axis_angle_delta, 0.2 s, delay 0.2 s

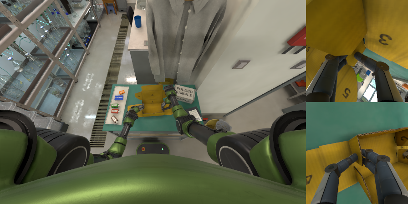R 483 -108 47, -33 39 -86, 6 92 40, 0, tips 0 -5 143, 12 9 145, -12 9 147. L 520 113 46, 67 -52 -54, 21 82 -52, 0, tips 0 2 141, 12 -10 148, -12 -15 148. Base. Head 0 63. Camera 94 1 967, 45 0 -89, 0 -100 0

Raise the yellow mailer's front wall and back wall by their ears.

right position: -0.3 0.1 0.1; rotation: 0.00 -1.00 0.00 2.4; thumb: 0.0 1.8 -0.9; index: 0.0 -2.0 -0.8; middle: 0.0 -3.0 -2.1
left position: -1.2 -0.2 -1.6; rotation: 0.06 0.11 -0.99 0.5; thumb: 0.0 -1.9 -1.1; index: 0.0 2.3 -1.3; middle: 0.0 2.9 -1.3
base: 0.0 0.0 0.0
head: 0.1 0.0
